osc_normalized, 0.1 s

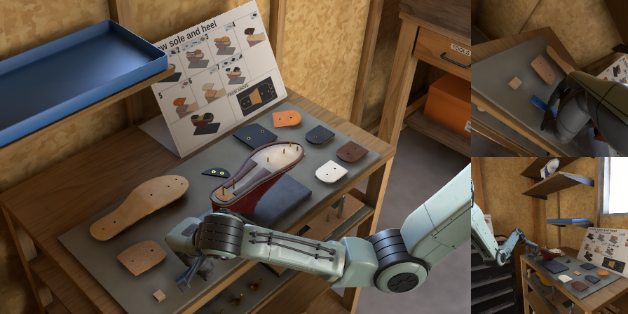R 612 291 821, -5 -22 -97, 98 -20 0, 2, tips 22 39 129, 25 69 131, 8 52 80, -13 49 72. Camera 99 874 1808, 43 -62 -66, -82 -58 1

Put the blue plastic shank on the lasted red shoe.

[-0.001, -0.016, 0.068, 0.000, 0.000, 0.000, 0.99, 0.000, 0.000, 0.000, 0.000, 0.000, 0.000, 0.000, 0.000, -0.008, 0.000, 0.000, 0.000]
